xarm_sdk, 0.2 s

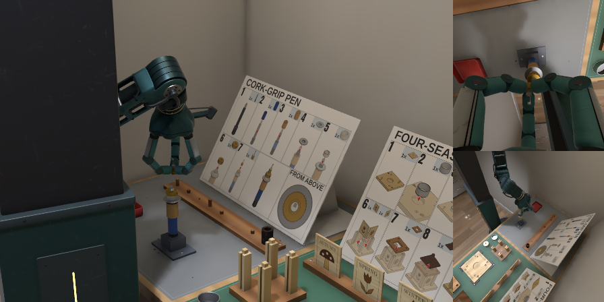R 60 -269 974, 1 -1 -100, -90 43 -1, 8, tips 0 -12 135, 11 6 136, -11 6 136. Base. Camera -1234 183 1584, 85 -37 -38, -40 -91 0
arm.set_servo_cartesian([59.9, -268.8, 974.3, -179.4, -0.3, -115.7])
arm.set_gripper_position(45)
arm.move_thumb(0.0, -11.5, 135.3)
arm.move_index(10.8, 6.2, 135.7)
arm.move_middle(-10.9, 6.3, 135.8)
base.move(0.0, 0.0, 0.0)

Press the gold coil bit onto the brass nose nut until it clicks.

arm.set_servo_cartesian([50.1, -261.0, 974.3, -180.0, 0.3, -116.4])
arm.set_gripper_position(0)
arm.move_thumb(0.0, 3.3, 123.5)
arm.move_index(-9.2, -5.8, 116.8)
arm.move_middle(9.1, -5.7, 116.9)
base.move(-0.1, 0.0, 0.0)
